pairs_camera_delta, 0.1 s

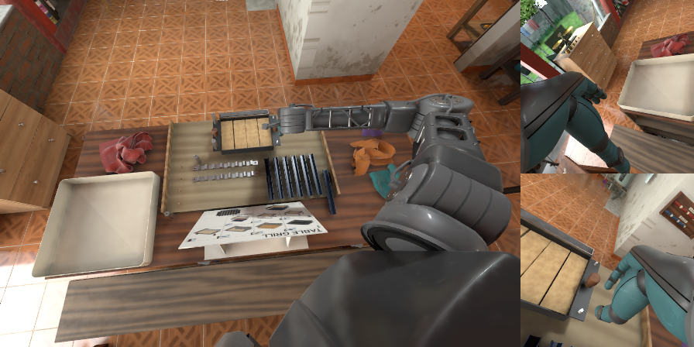R 83 -183 775, 0 36 93, 3 -93 36, 17, tips 15 24 124, 15 70 125, 6 43 74, -10 40 66. L -507 361 216, 0 37 93, 77 60 -24, 96, tips 15 12 123, 21 -106 124, 4 -106 125, -13 -107 122. Base. Head -50 68. Camera 1658, 0 -37 -93

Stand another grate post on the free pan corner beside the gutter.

R: position x=-26 y=+2 z=-11 rotation rx=+0.0 ry=-0.7 rz=-1.6 grip=+3 thumb thumb_x=+0 thumb_y=-2 thumb_z=+0 index index_x=+0 index_y=+2 index_z=+0 middle middle_x=+0 middle_y=+0 middle_z=+0 ring ring_x=+0 ring_y=+0 ring_z=-1 | L: position x=+0 y=+0 z=+0
